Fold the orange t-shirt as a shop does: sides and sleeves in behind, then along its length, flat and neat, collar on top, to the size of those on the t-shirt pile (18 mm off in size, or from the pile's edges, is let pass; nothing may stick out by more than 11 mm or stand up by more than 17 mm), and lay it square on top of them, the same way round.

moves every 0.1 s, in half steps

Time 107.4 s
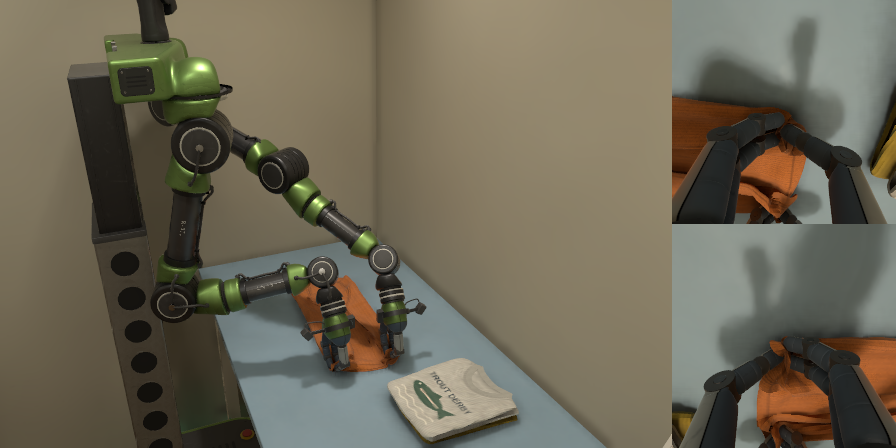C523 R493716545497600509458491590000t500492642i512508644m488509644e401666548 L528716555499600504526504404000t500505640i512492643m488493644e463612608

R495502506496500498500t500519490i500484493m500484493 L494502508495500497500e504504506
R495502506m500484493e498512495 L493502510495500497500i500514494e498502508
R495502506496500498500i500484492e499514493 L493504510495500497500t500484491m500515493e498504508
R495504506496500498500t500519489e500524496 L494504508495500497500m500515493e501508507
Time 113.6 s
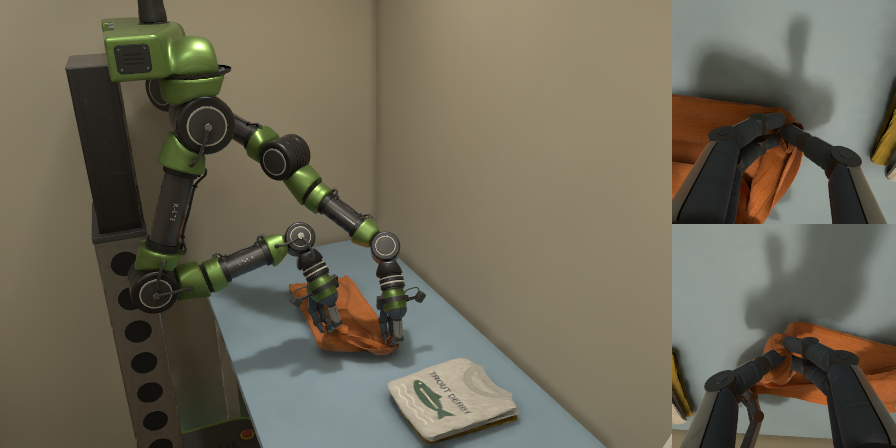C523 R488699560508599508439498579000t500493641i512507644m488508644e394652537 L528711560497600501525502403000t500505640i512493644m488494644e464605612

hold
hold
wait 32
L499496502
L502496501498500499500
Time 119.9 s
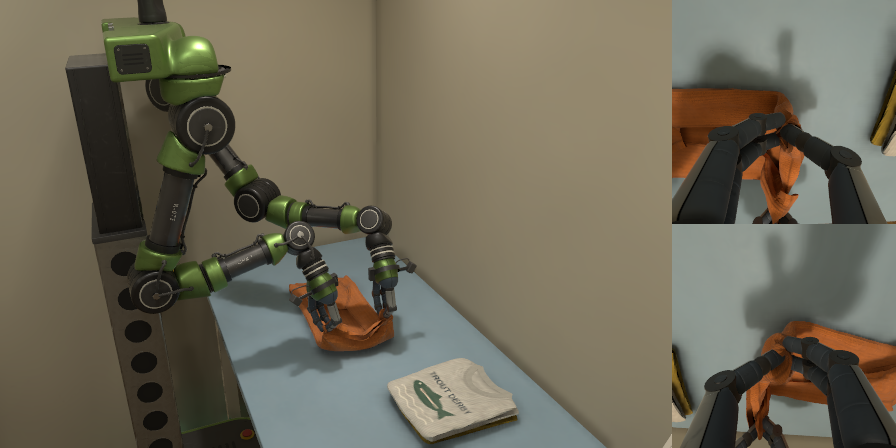C523 R488698561508599509438498579000t500493641i512507644m488508644e393652536 L525698573501600497528497404000t500505640i512493644m488494644e442640629

R492478518501492494500 L493478521
R489474524502490492500 L491472524498498499500
R487470527504490491500 L491468529498498499500
R487464534504490491500 L488466536498498499500
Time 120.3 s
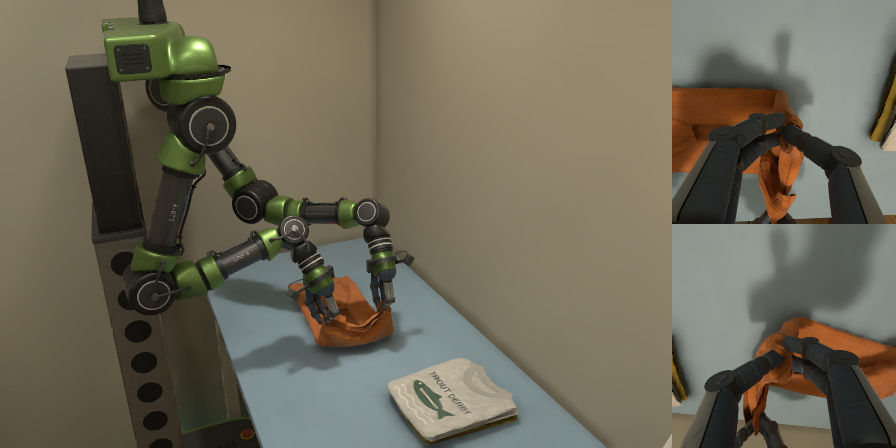C523 R487694564512599511434500575000t500493641i512507644m488508644e393651532 L524694577502600496528495404000t500505640i512493644m488494644e440642632

R485460537505488489500 L488462541496500498500
R483460541505488489500 L486460544496500498500
R482460543505488489500 L486460549496500498500
R483462547504488491500 L484460548496498498500
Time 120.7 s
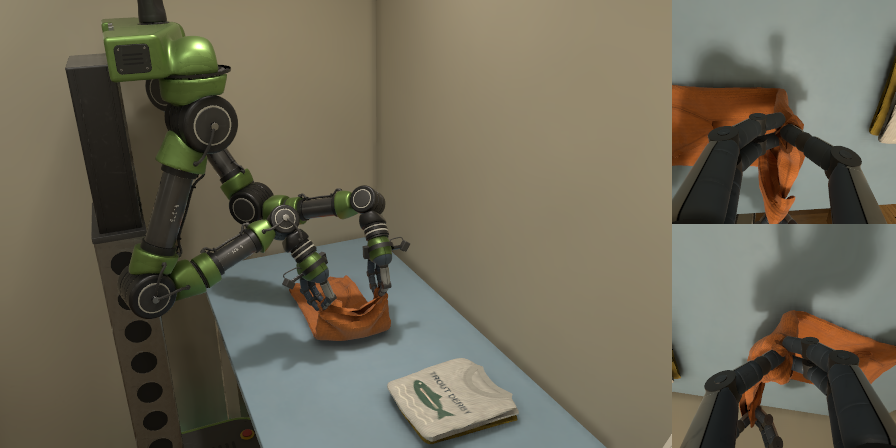C523 R485688571517597514430502571000t500493641i512507644m488508644e394650526 L523688584503600494528493404000t500505640i512493644m488494644e436645636

R483462547503490493500 L484464550
R483464547503492493500 L484464550496498498500
R483466547504492495500 L484466550
R484468550504492495500 L485466551496498498500
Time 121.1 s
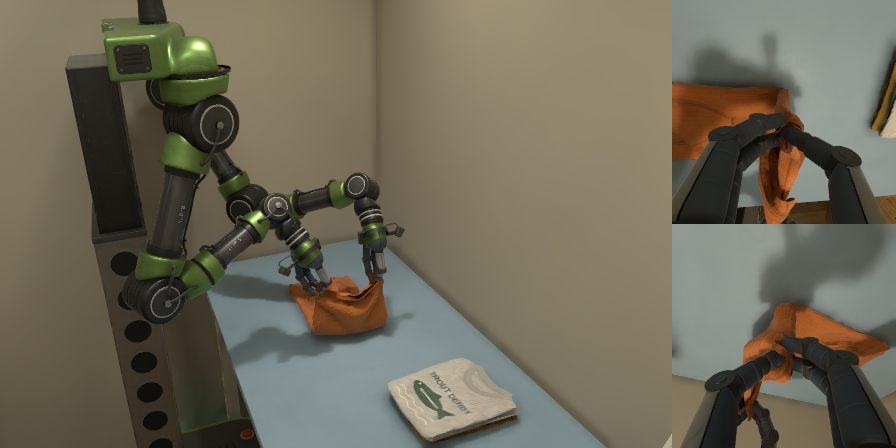C523 R482682579521596517426504567000t500493641i512507644m488508644e399651522 L520682592504600492529491405000t500505640i512493644m488494644e433648640

R484468550 L485468551
R484470550503494497500 L485470552496498500500
R484472550503494497500 L483472552496500500500
R483478552505496498500 L482478553496500500500
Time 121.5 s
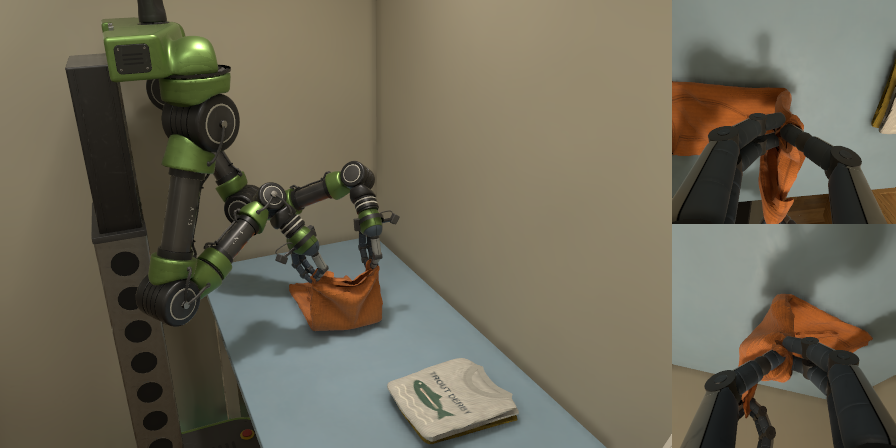C523 R480677587522596520424504564000t500493641i512507644m488508644e407653522 L518677600505599489530488405000t500505640i512493644m488494644e431650644

R481484551505498498500 L481484551496500498500
R481492551505498498500 L483490552496498498500
R481498551505500498500 L480498552496498498500
R481508551505500498500 L480506552496498498500
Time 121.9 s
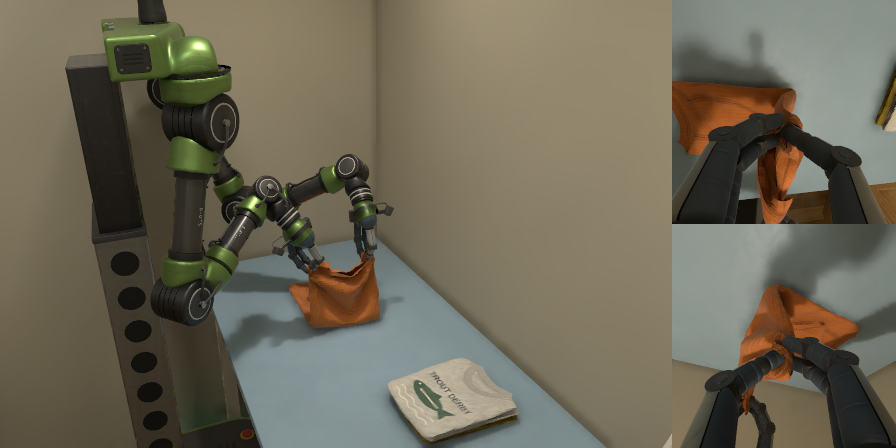C523 R478675596523595523423503564000t500493641i512507644m488508644e413655524 L516675609505599487531486406000t500505640i512493644m488494644e427652648

R480516552507502499500 L480516552496498498500
R480524552508504497500 L480526552496498500500
R480530552510504498500 L480532552496496500500
R480536552510506498500 L479536554
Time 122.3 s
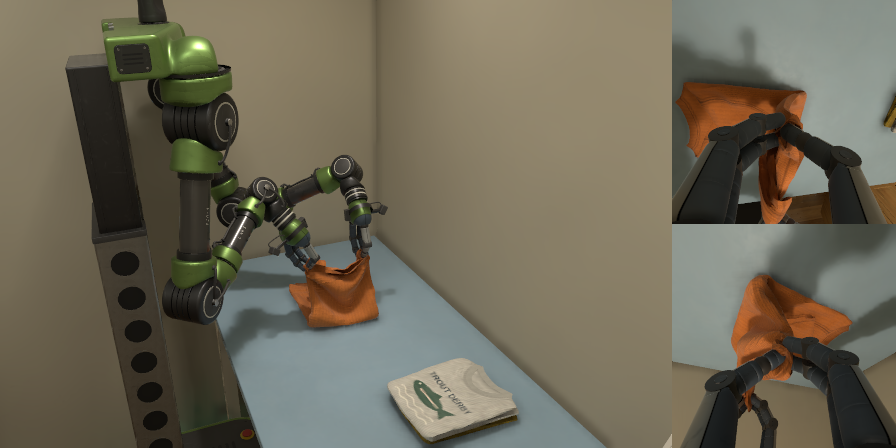C523 R475679605525593526424502565000t500493641i512507644m488508644e418656526 L513678618506599484532483407000t500505640i512493644m488494644e422654651

R480540552509506500500 L479538554496498498500
R478542552509506500500 L480540552496498498500
R479542550508506502500 L480542552496498498500
R479540550508506502500 L481540551496498498500
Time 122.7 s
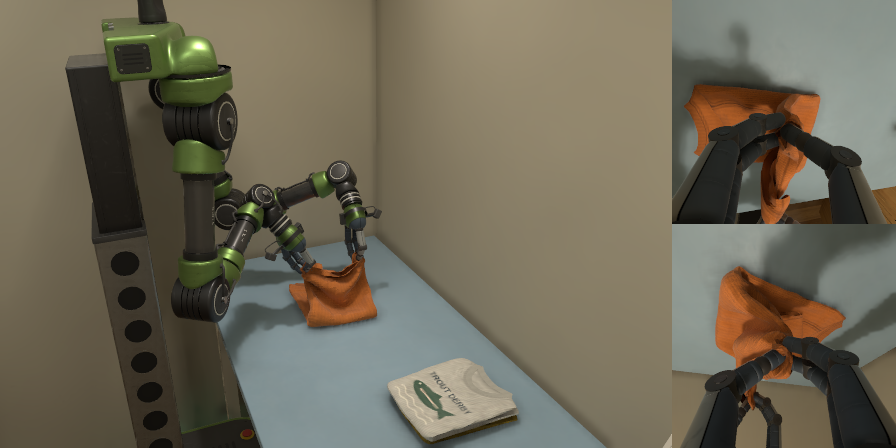C523 R472686614526592530427499568000t500493641i512507644m488508644e422657529 L510685627507598482533481408000t500505640i512493644m488494644e417656654

R480538548508504502500 L482540549
R483536547506504501500 L483538547496500498500
R483536545506504501500 L483536547496500498500
R483538545505506503500 L481536546496500498500
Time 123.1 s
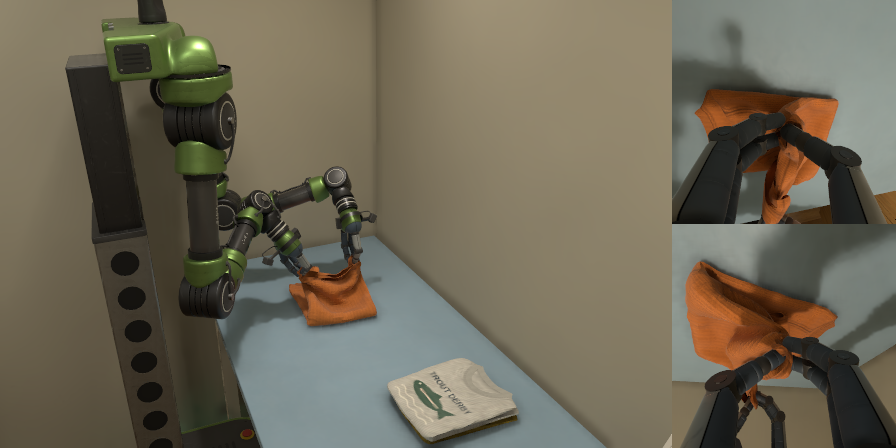C523 R469692622527591533429496570000t500493641i512507644m488508644e424658534 L507692635508598480533478408000t500505640i512493644m488494644e412657656

R482538544505506503500 L483538547
R482538543505506503500 L482538544496500498500
R482538543505504503500 L482538543
R484538539505504503500 L484536539
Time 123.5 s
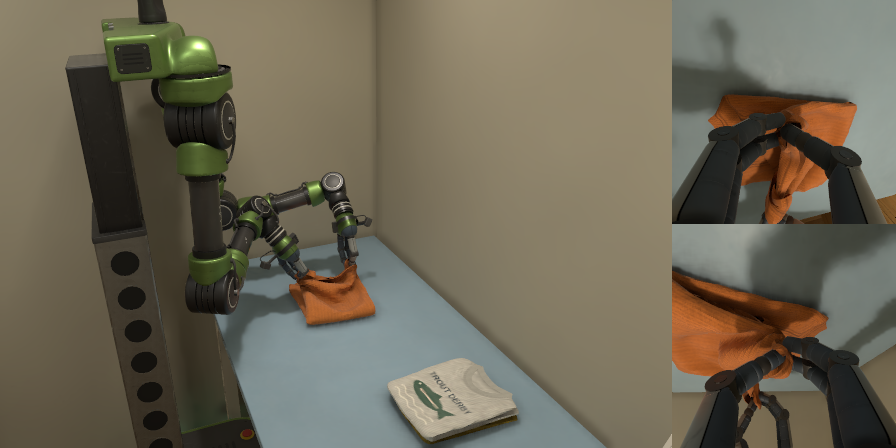C523 R467699630527590535431492572000t500493641i512507644m488508644e426659539 L505699643509597478533476409000t500505640i512493644m488494644e409658658

R484534534505504503500 L486534535498500499500
R487530529504504502500 L488530530
R489526524 L488526525498500499500
R491522520502502501500 L491522520
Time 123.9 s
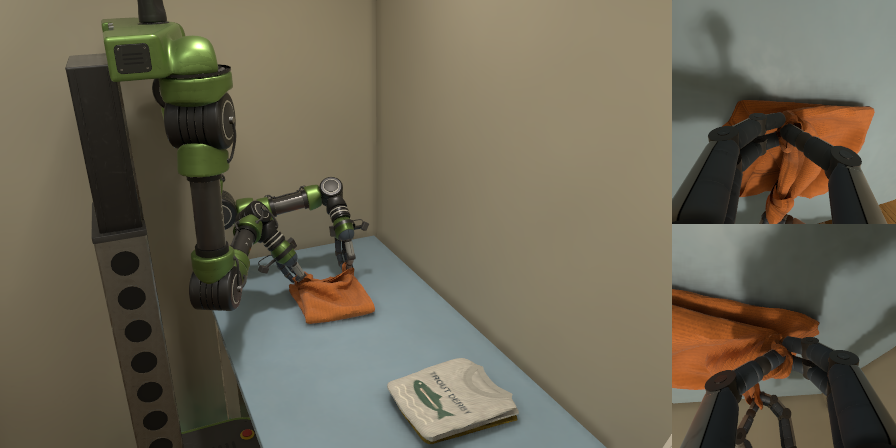C523 R465705635527589536433490574000t500493641i512507644m488508644e427659543 L503704649509597477533475409000t500505640i512493644m488494644e408658659

R492518516502502501500 L492518516
R494512513 L492512512
R496508509502502501500 L494508508
hold
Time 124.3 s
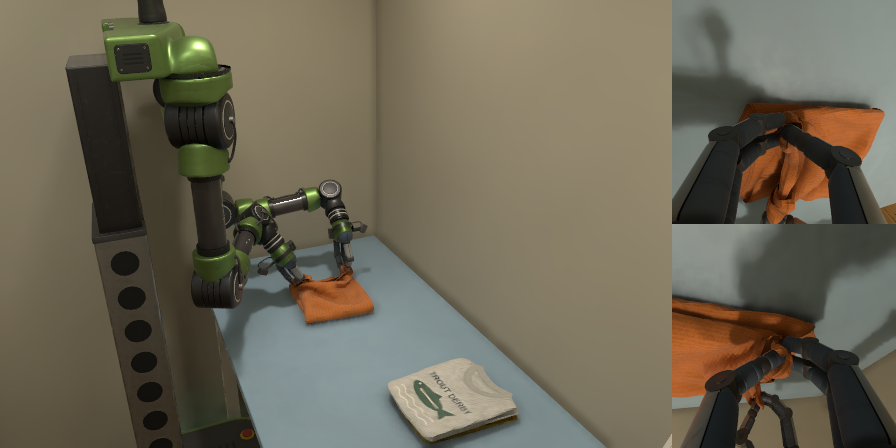C523 R464707638527589536434489574000t500493641i512507644m488508644e427660545 L502707651509597476533475409000t500505640i512493644m488494644e407658659

R497502501 L497502501
hold
hold
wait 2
L498498499498500499500
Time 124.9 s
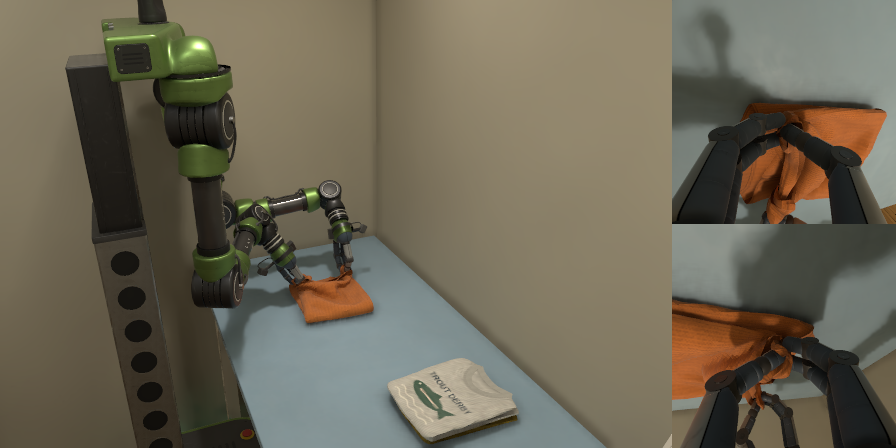C523 R464708638527589537434489575000t500493641i512507644m488508644e427660545 L502707652509597477533475409000t500505640i512493644m488494644e407658659

R500500496 L499498497
hold
hold
L499500497
hold
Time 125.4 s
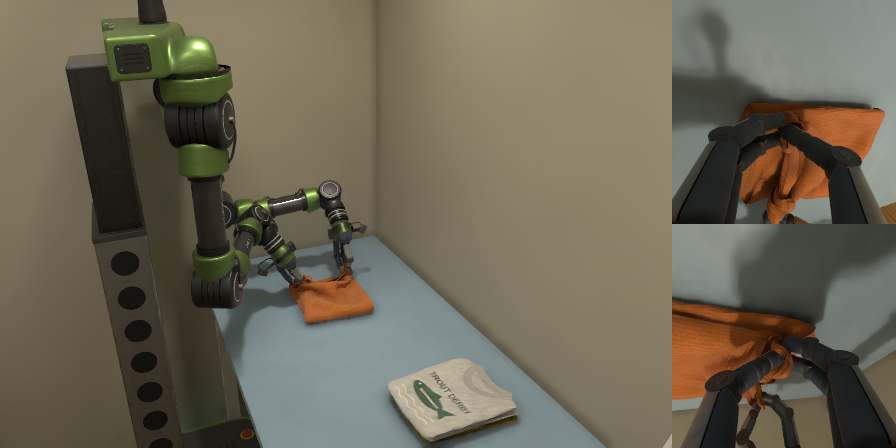C523 R464708638527589537434489575000t500493641i512507644m488508644e427660545 L502707651509597476533474409000t500505640i512493644m488494644e407658659

hold
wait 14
R497500501502500501500 L500500500502500501500
R497500501503500503500 L499500502
R496502505504500506500 L497502505504500502500
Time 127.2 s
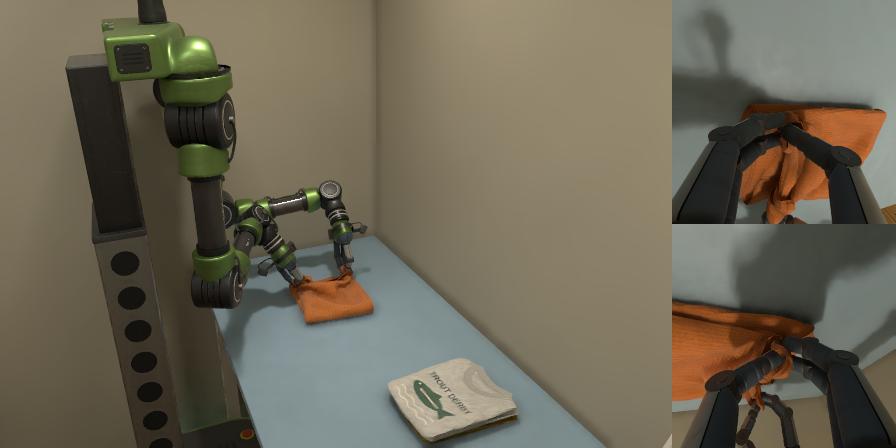C523 R464708638526589538434487574000t500493641i512507644m488508644e427660545 L502708652509597476533475409000t500505640i512493644m488494644e408658659

R495502506507500508500 L495504506505500503500
R496504509508500510500 L493506510510500502500
R496506509510500511500i500484492 L493508510510500502500
R496506509511500514500 L493508510510500502500
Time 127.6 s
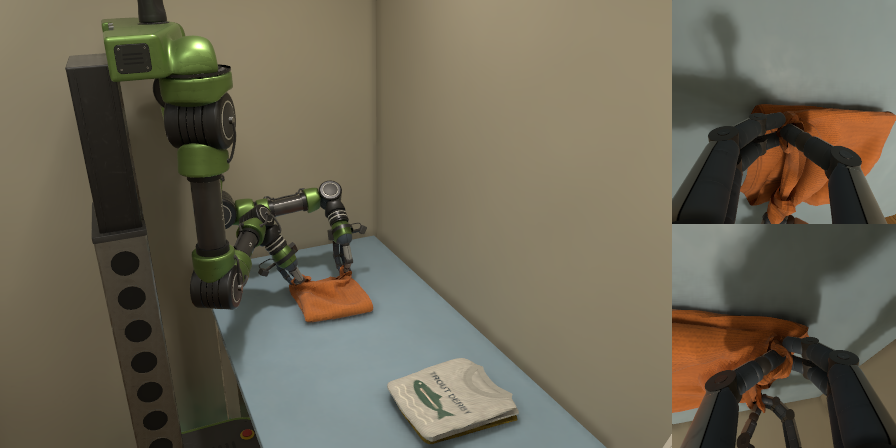C523 R463709640520589542435480574000t500493641i512507644m488508644e427660545 L501709654508598481533480408000t500505640i512493644m488494644e407658659

R493506510511500514500 L495508511509500504500
R493506510511500514500 L495508511509500504500
R495506511510500511500 L494508513509498504500
R495506511510500511500 L495508511509498504500
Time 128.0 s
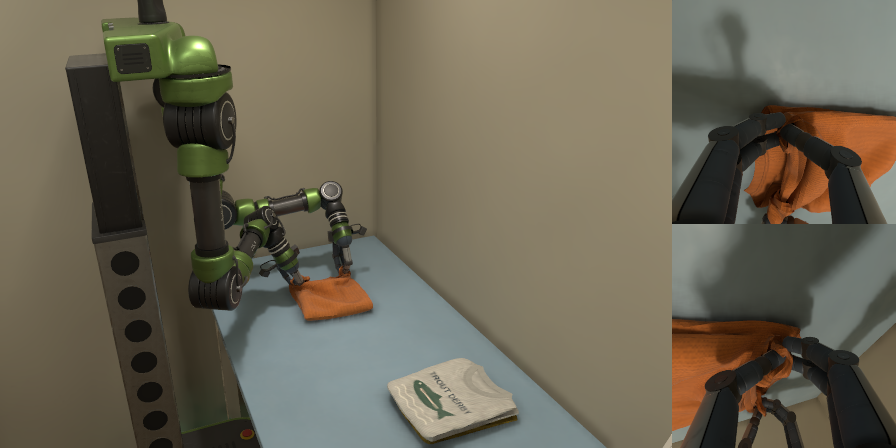C523 R462710642513587547437470572000t500493641i512507644m488508644e426660544 L500711656505599486534485407000t500505640i512493644m488494644e408658659

R496506509510500511500 L493506510509500504500
R495504506507500510500 L495506506508500502500
R496502505506500507500i500484493 L495502506
R490494507t500511495i500490496m500490496 L495500511t500490495i500509496m500510496
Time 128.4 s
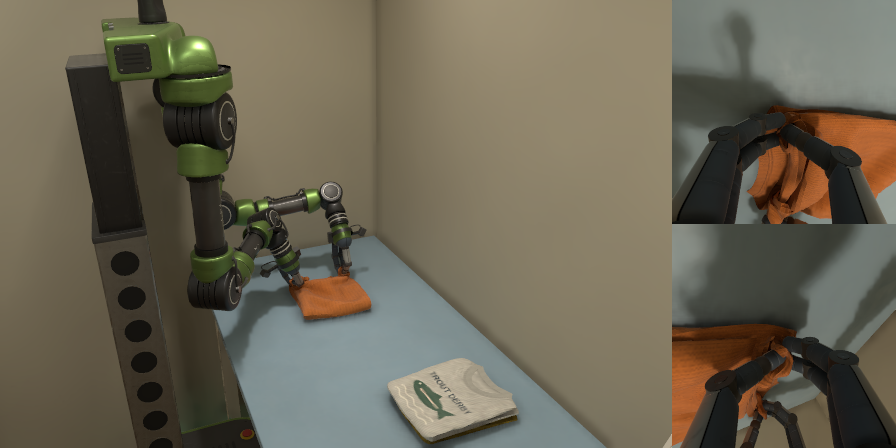C523 R462711643509585551439464571000t500493641i512507644m488508644e426660543 L500712657504599490534489407000t500505640i512493644m488494644e407658659

R487488509t500498501i500501500m500501500 L492496518502500501500t500503502i500498501m500498501
R487488509t500489504i500509502m500509502 L492496518t500513505i500491503m500490503
R490492508t500488504i500511502m500510502 L494498513t500514505i500490503m500488503
R493496506t500485504i500512502m500512502 L495500506t500515504i500489502m500487502
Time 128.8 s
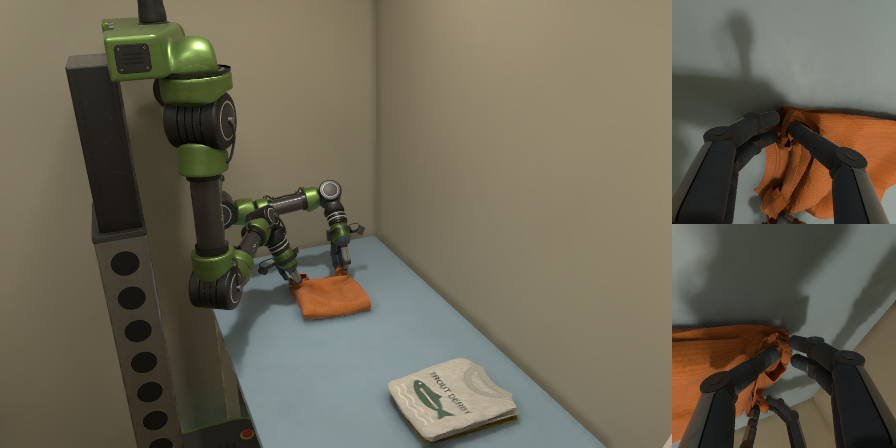C523 R460709645509585552439464571015t500484645i512515646m488515646e426660544 L499711660504600491535490407014t500516645i512485646m488485647e407658659

R494498504t500493502i500507501m500506501 L496500505t500506501i500495500m500494500
Rt500495500i500505500m500505500 L496500505t500505500i500495500m500495500
R495498502m500502500 L496500505
Lt500502500m500498500
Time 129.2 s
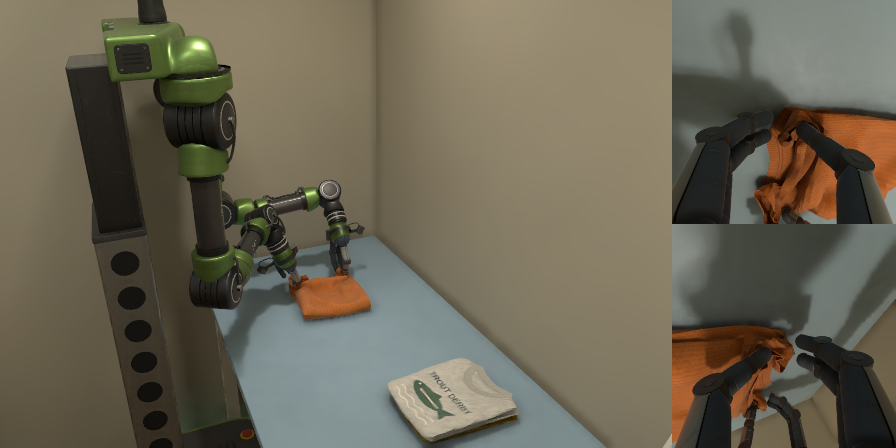C523 R459709646509585552439463571027t500477645i512521646m488521646e426660545 L498711661504600491535490407026t500522646i512480647m488479647e407658659

hold
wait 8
L499500502
L498500504
L495500506
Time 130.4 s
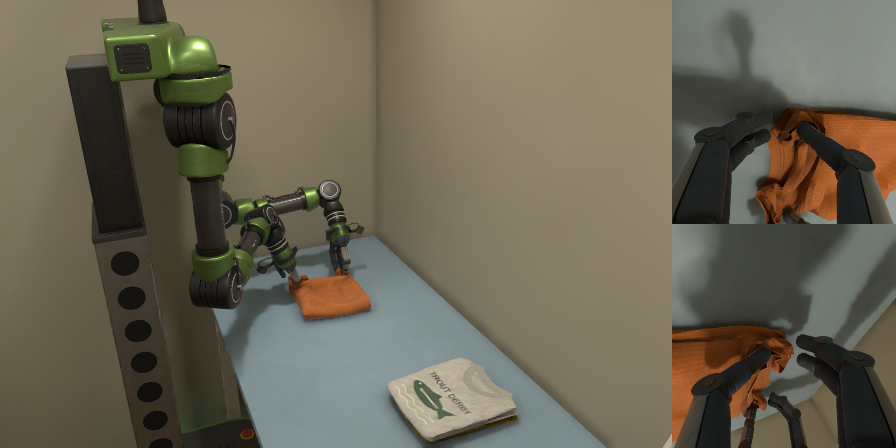C523 R459709646509585552439463571027t500477645i512522646m488521647e427660545 L498712662504600491534490407027t500523646i512479647m488479647e407658659

L495500506
R499496497 L494500508
L493500510498500499500
R499492497 L492500512
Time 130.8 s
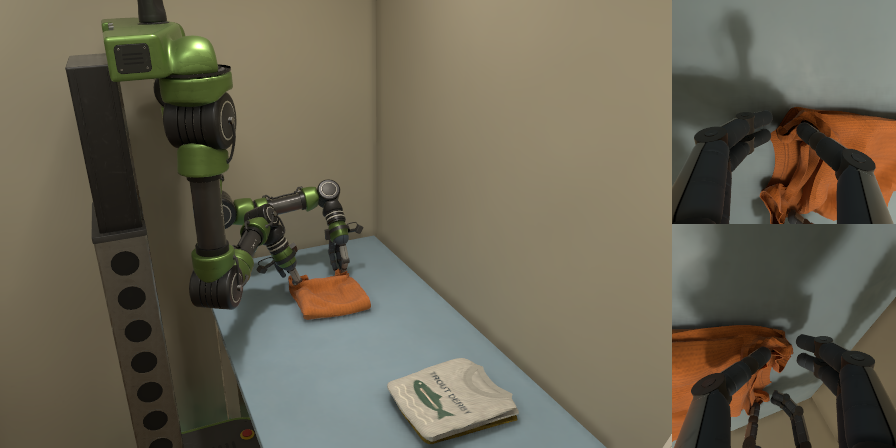C523 R459709646509585551439463571027t500477645i512522646m488521647e427660545 L497712663504599490534490407027t500523646i512479647m488479647e407658660

R498492499 L492498512
R498490499 L494498513
R498488499500498500500 L494498513
R497486497 L494498513
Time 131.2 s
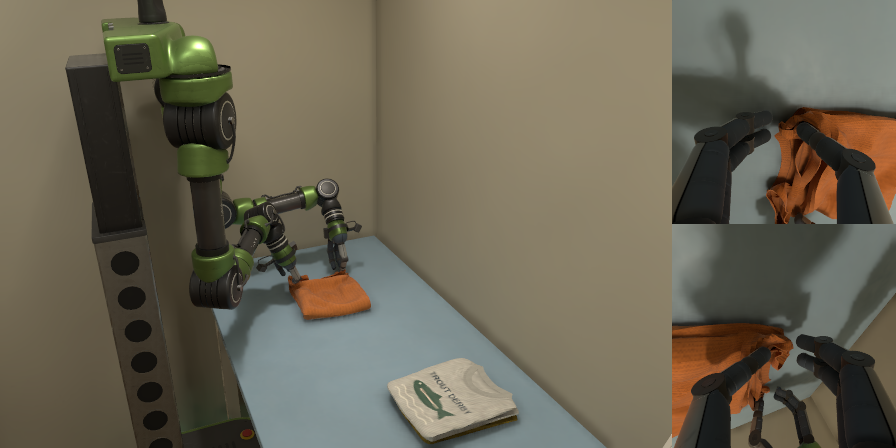C523 R459707646508585551439464570027t500477645i512522646m488521647e427660545 L497712666504599490534489407027t500523646i512479647m488479647e406658660

R497484497 L492498512
R498480495499500497500 L491494514
R499476493 L491492514
R499470493496500498500 L494488513
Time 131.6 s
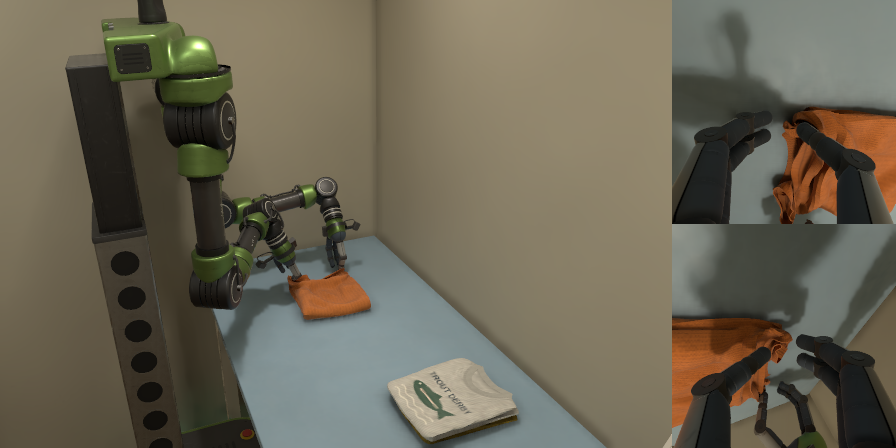C523 R459704645509586551439464570027t500477645i512522646m488521647e426660545 L496711668504599490534489407027t500523646i512479647m488479647e406658660

R500468491 L497484507
R501470489495500497500 L499478502500502500500
R501472487495500497500m500501500 L501474494i500499500
R503472484491498496500 L502470486502504501500
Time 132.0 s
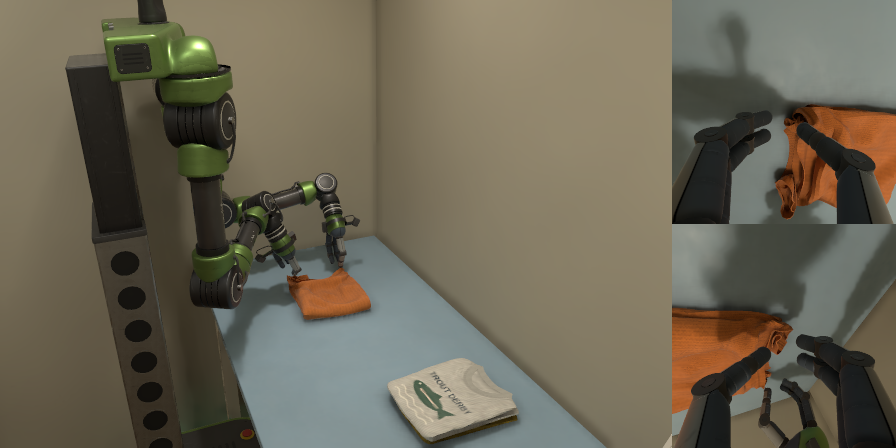C523 R459699643510587548438467571028t500477645i512522646m488521647e427660545 L496708669504599490534489407027t500523646i512479647m488479647e406658661

R504470482491496496500i500501500 L505466480502504501500t500501500m500499500
R505472480489496495500 L506462477502506501500
R506474478487496494500t500499500m500501500 L507460475i500499500
R508476477485496493500 L509460471502506501500
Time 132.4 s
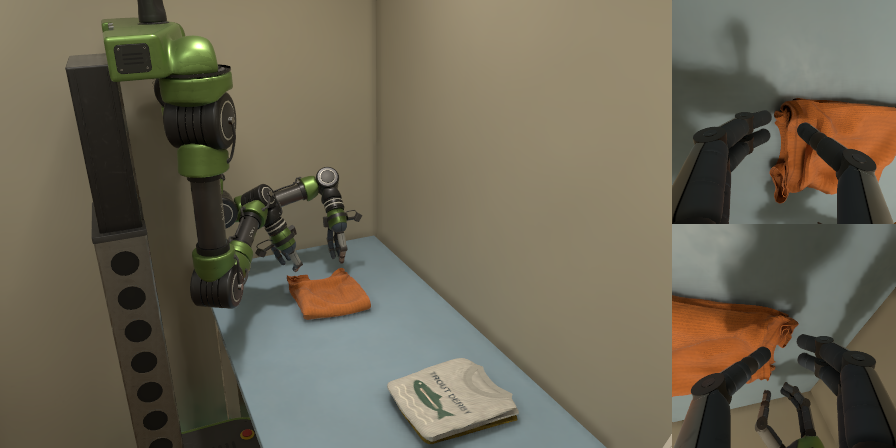C523 R460694640511590543436474572029t500476645i512522646m488522647e427660546 L497702665503600491531490405029t500524646i512478647m488478647e408658660

R509478476485494495500i500501500 L510462469503506499500t500501500i500499500m500499500
R509480476486494496500 L511464467503508499500
R508482473486494496500t500499500m500501500 L510468465503508499500i500499500m500499500
R508484473487496494500 L511472463502508501500
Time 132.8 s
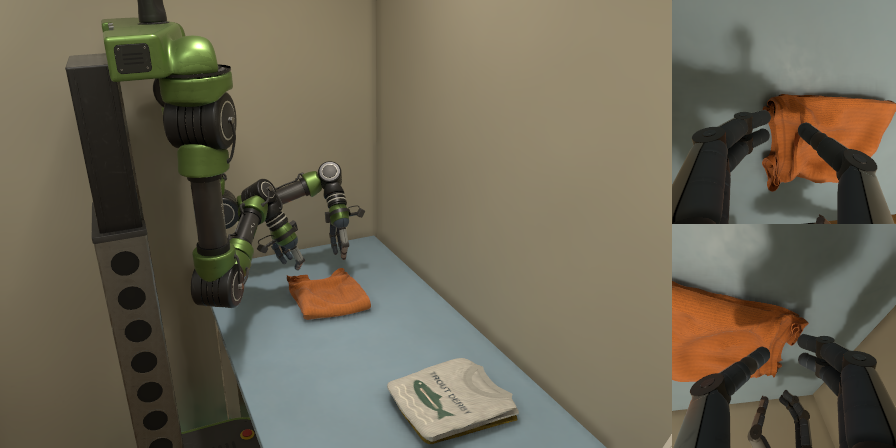C523 R462691635512593536432481571030t500476645i512523646m488523647e427660547 L499696659503600492527492404030t500524646i512477647m488477647e410658660

R509484471486496496500i500501500m500501500 L511474461502508501500t500501500i500499500m500499500
R511486472488494497500 L513476458502508501500
R513486471487494499500t500499500i500501500m500501500 L515476454502508501500i500499500m500499500
R515488467487492499500 L516478450504510500500
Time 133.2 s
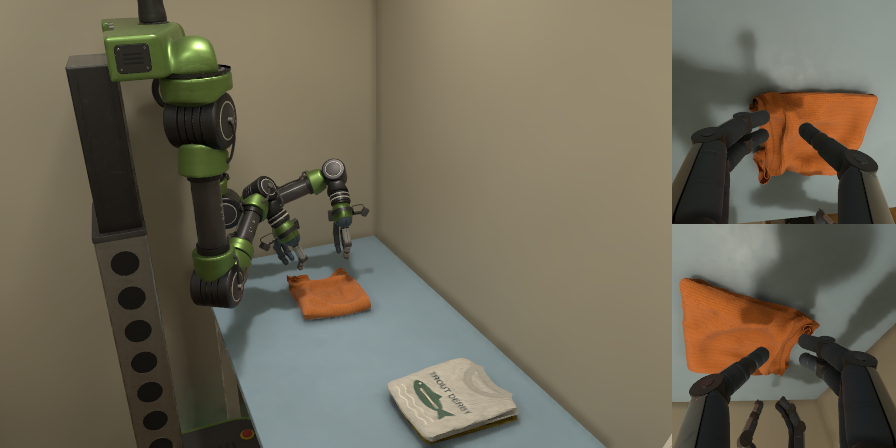C523 R464689630512595529430488570032t500475645i512524647m488524647e427660546 L501692652502600494522493403032t500525646i512476647m488476647e413657659

R515490467487492499500t500499500i500501500m500501500 L517478448504510500500t500501500i500499500m500499500
R516492466487492499500 L517480444504510500500
R516492466487492499500t500499500i500501500m500501500 L517482444504510502500i500499500m500499500
R513494466489492499500 L519484445504510502500
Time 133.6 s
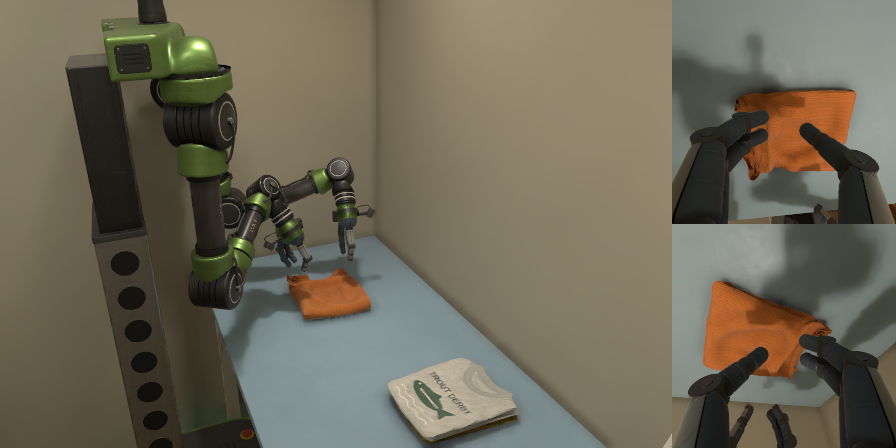C523 R467687624511597523426493567034t500474645i512525647m488525647e426660545 L504689643501600496516496401034t500526646i512475647m488475647e417656657

R512494468489492499500i500501500m500501500 L517486448504510502500t500501500i500499500
R511494472489494499500 L516488452504510502500
R509494476491496500500 L513490458504508502500
R507496479493496501500 L510492465504506502500
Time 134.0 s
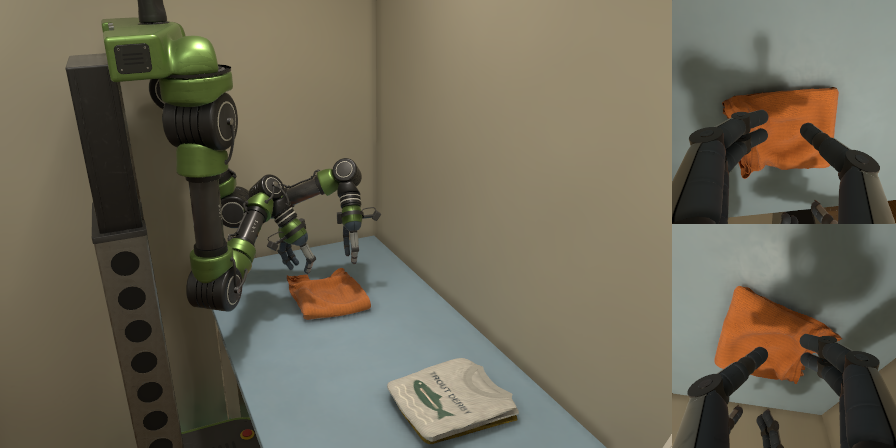C523 R469687620510598517424497565035t500473645i512526647m488526647e426660544 L507687635500600499511499401035t500527646i512474647m488475647e421654654

R506498483493496501500 L509492471503504499500
R503498488 L506494478501504498500
R502498492
L501498494500502500500
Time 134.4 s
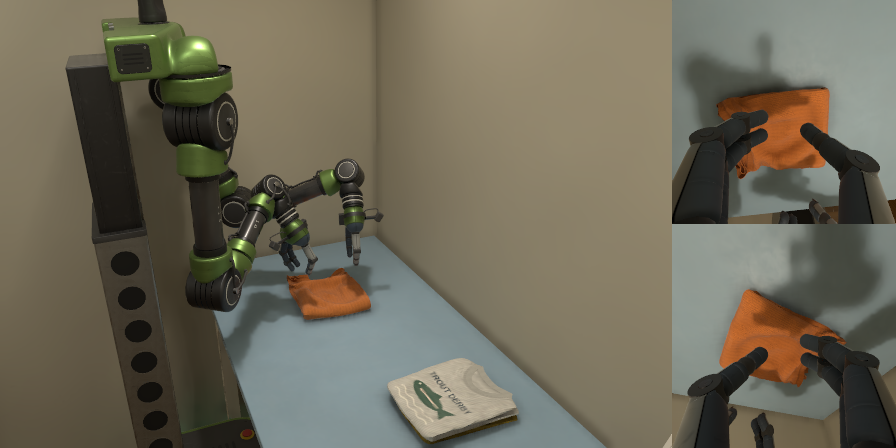C523 R470687618510598515423498564035t500473645i512526647m488526647e425659543 L508686632500600500509500400035t500527646i512474647m488475647e423654653

hold
hold
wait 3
R499502497500502500500i500499500m500499500 L499500497t500499500i500501500
R500504496499504502500 L499504493502500501500
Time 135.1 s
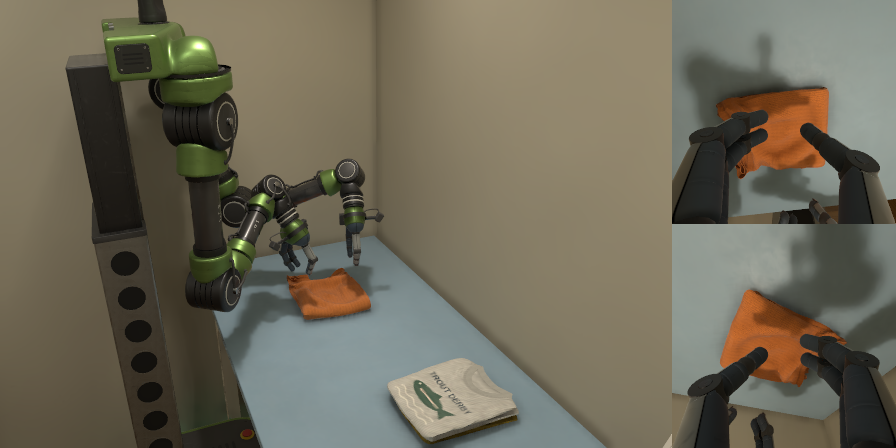C523 R470687617510598515423498564035t500473645i512526647m488526647e425659543 L508686632500600500509500400035t500527646i512474647m488475647e423654653

R502508490500506504500 L501508487504500502500
R505512485502510505500t500501500 L503514479505500503500m500501500
R508518477503514508500 L506518472507502503500
R508524473503518508500m500499500 L507524466508502502500t500499500i500501500
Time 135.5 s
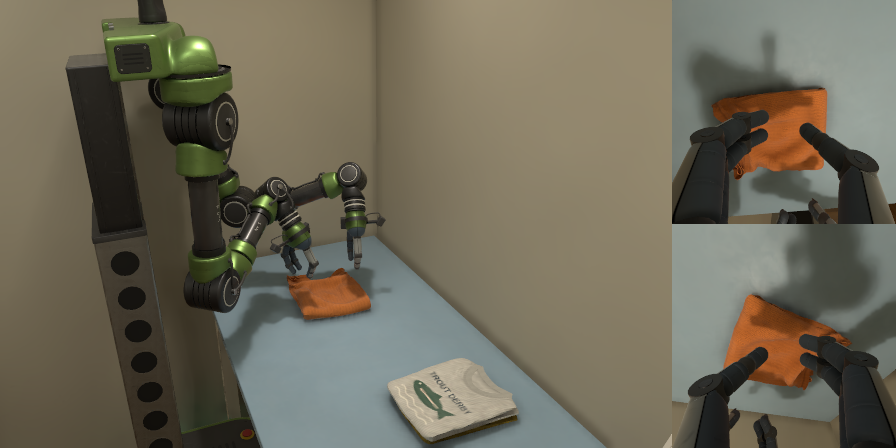C523 R471689615507599515427495568034t500474645i512525647m488525647e424659542 L509689629499600502508502400034t500526646i512475647m488475647e425653652

R509528471502520510500t500501500i500499500 L507530461510502502500
R510532469504520511500 L507534461510502502500
R512532470504520511500 L509534462509502504500
R511534472504520511500 L508534464509502504500
